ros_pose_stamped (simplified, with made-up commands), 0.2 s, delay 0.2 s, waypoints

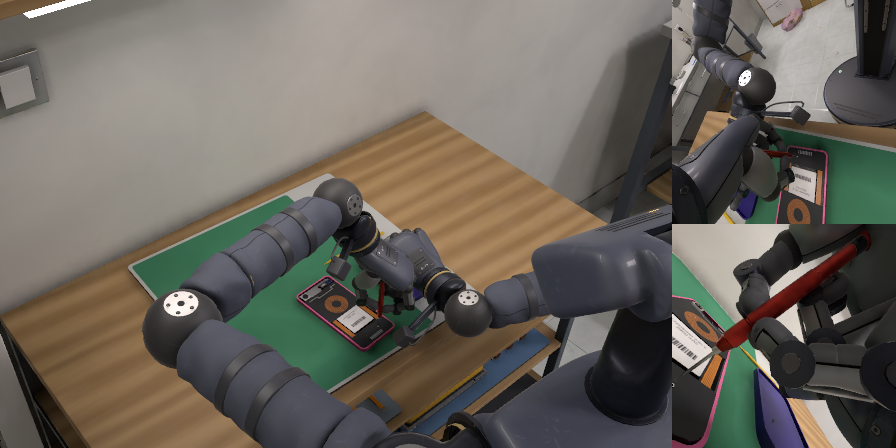R 608 -21 835, 77 -5 -64, 62 31 72, 0, tips 35 65 102, 21 42 64, 5 40 64, -10 38 59, -22 38 55. L 482 49 851, 12 11 -99, 48 86 15, 0, tips 18 -37 106, 19 -57 108, 6 -46 62, -10 -43 56, -22 -42 51. Base. Camera -283 470 1796, 69 -31 -66, -39 -92 2
right_pose: {position: {x: 0.6083, y: -0.0212, z: 0.8352}, orientation: {x: 0.541, y: 0.725, z: 0.234, w: 0.356}}
right_gripper: {position: 0.0000}
right_thumb: {thumb_x: 0.0348, thumb_y: 0.0652, thumb_z: 0.1019}
right_index: {index_x: 0.0207, index_y: 0.0417, index_z: 0.0639}
right_middle: {middle_x: 0.0054, middle_y: 0.0400, middle_z: 0.0642}
right_ring: {ring_x: -0.0099, ring_y: 0.0380, ring_z: 0.0590}
right_little: {little_x: -0.0221, little_y: 0.0378, little_z: 0.0549}
left_pose: {position: {x: 0.4824, y: 0.0494, z: 0.8509}, orientation: {x: 0.253, y: 0.964, z: 0.068, w: 0.042}}
left_gripper: {position: 0.0000}
left_thumb: {thumb_x: 0.0183, thumb_y: -0.0366, thumb_z: 0.1062}
left_index: {index_x: 0.0189, index_y: -0.0569, index_z: 0.1080}
left_middle: {middle_x: 0.0060, middle_y: -0.0456, middle_z: 0.0624}
left_ring: {ring_x: -0.0099, ring_y: -0.0428, ring_z: 0.0564}
left_little: {little_x: -0.0216, little_y: -0.0415, little_z: 0.0513}
base: {forward: 0.0000, left: 0.0000, turn_left: 0.000}

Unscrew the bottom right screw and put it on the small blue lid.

right_pose: {position: {x: 0.6087, y: -0.0213, z: 0.8353}, orientation: {x: 0.537, y: 0.728, z: 0.235, w: 0.356}}
right_thumb: {thumb_x: 0.0343, thumb_y: 0.0655, thumb_z: 0.1017}
right_index: {index_x: 0.0206, index_y: 0.0417, index_z: 0.0645}
right_middle: {middle_x: 0.0054, middle_y: 0.0397, middle_z: 0.0643}
right_ring: {ring_x: -0.0099, ring_y: 0.0380, ring_z: 0.0589}
right_little: {little_x: -0.0218, little_y: 0.0374, little_z: 0.0550}
left_pose: {position: {x: 0.4823, y: 0.0496, z: 0.8506}, orientation: {x: 0.227, y: 0.971, z: 0.069, w: 0.040}}
left_thumb: {thumb_x: 0.0191, thumb_y: -0.0435, thumb_z: 0.1028}
left_index: {index_x: 0.0195, index_y: -0.0509, index_z: 0.1045}
left_middle: {middle_x: 0.0060, middle_y: -0.0455, middle_z: 0.0621}
left_ring: {ring_x: -0.0100, ring_y: -0.0429, ring_z: 0.0565}
left_little: {little_x: -0.0213, little_y: -0.0416, little_z: 0.0514}
base: {forward: 0.0000, left: 0.0000, turn_left: -0.001}
